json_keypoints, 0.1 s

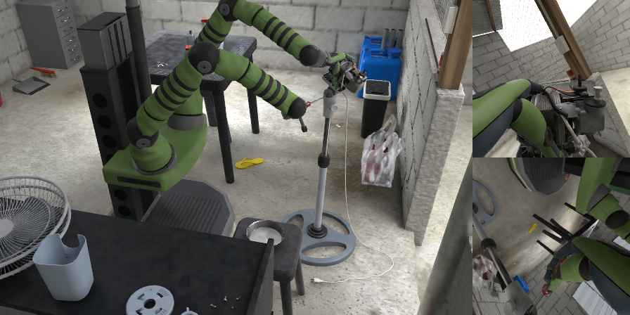R 608 120 850, 40 88 -24, -84 25 -49, 8, tips 6 35 146, 21 46 139, 7 69 144. L 744 260 939, 29 38 -88, -45 -75 -48, 83, tips 15 8 144, 23 -95 143, 5 -86 143. Camera 788 -1491 1712, -23 79 -56, 96 26 -3
{"right": {"points": [559.9, 14.3, 878.2, 619.9, 116.9, 856.5, 596.6, 123.9, 843.0], "thumb": [6.3, 35.1, 145.5], "index": [21.2, 46.2, 139.3], "middle": [6.7, 69.5, 144.4]}, "left": {"points": [708.7, 214.7, 1044.2, 720.6, 221.0, 914.3, 767.4, 298.9, 963.4], "thumb": [14.9, 8.1, 143.5], "index": [23.1, -94.6, 143.1], "middle": [5.3, -85.9, 142.9]}}

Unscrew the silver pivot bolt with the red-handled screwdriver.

{"right": {"points": [567.1, 9.8, 858.3, 614.0, 119.8, 844.4, 595.1, 126.2, 844.8], "thumb": [9.8, 60.0, 141.7], "index": [21.2, 47.9, 140.0], "middle": [5.6, 43.0, 133.1]}, "left": {"points": [708.3, 214.1, 1048.2, 723.2, 225.6, 921.7, 763.4, 292.6, 963.6], "thumb": [17.3, -26.0, 145.5], "index": [21.8, -81.3, 145.0], "middle": [5.9, -66.9, 136.9]}}
